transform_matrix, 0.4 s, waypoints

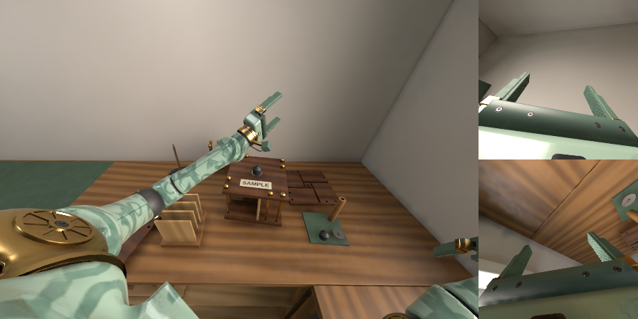R 578 -306 944, 34 -1 -94, 0 100 -1, 110. L 653 256 1172, 85 -29 44, 49 12 -86, 107. Base. Head 36 37. Camera 148 51 1360, 65 47 -60, 58 -81 0
right matrix: -0.941 -0.001 0.339 0.578 -0.004 1.000 -0.008 -0.306 -0.339 -0.008 -0.941 0.944; gripper: 0.110
left matrix: -0.198 0.488 0.850 0.653 -0.949 0.121 -0.291 0.256 -0.245 -0.864 0.439 1.172; gripper: 0.107
base: 0.000 0.000 0.000
head: 0.621 0.643

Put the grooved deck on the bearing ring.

right matrix: -0.941 -0.002 0.339 0.578 -0.004 1.000 -0.006 -0.306 -0.339 -0.007 -0.941 0.944
left matrix: -0.219 0.256 0.942 0.675 -0.963 -0.214 -0.166 0.145 0.159 -0.943 0.293 1.151
